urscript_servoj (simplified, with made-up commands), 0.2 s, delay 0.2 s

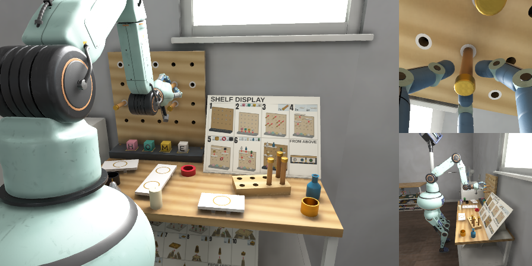R joints 2 45 120 2 -81 -73, 639 -28 301, 100 -7 0, 6 95 30, 27, tips 0 -23 146, 18 10 146, -18 11 146. Torso joints 301. Base. Camera -424 -311 502, 93 15 -33, 15 -99 -2
servoj([0.0273, 0.7813, 2.1002, 0.0394, -1.4189, -1.2655])
rq_move(206)
set_thumb([0.000, -0.023, 0.146])
set_index([0.018, 0.010, 0.146])
set_middle([-0.018, 0.011, 0.146])
set_torso([0.301])
set_base([0.000, 0.000, 0.0000])

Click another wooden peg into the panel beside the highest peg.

servoj([0.0290, 0.7677, 2.1667, 0.0375, -1.4717, -1.2629])
rq_move(198)
set_thumb([0.000, -0.025, 0.146])
set_index([0.020, 0.012, 0.146])
set_middle([-0.021, 0.012, 0.146])
